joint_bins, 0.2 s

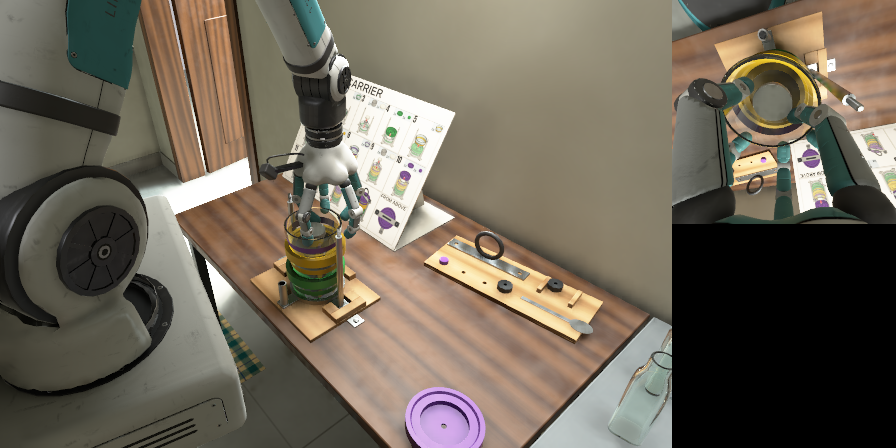R joints -37 27 119 0 34 3, 422 274 906, 0 0 -100, 83 56 0, 75, tips 0 -66 147, 20 -7 147, 23 31 147, -19 26 146, -50 -17 147. Torso joints 708. Base. Camera 132 -368 1384, 35 74 -57, 89 -45 -3

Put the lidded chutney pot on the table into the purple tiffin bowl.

128 123 128 128 133 128 121 128 128 128 128 128 128 128 128 128 128 128 128 128 128 128 128 128 128 128
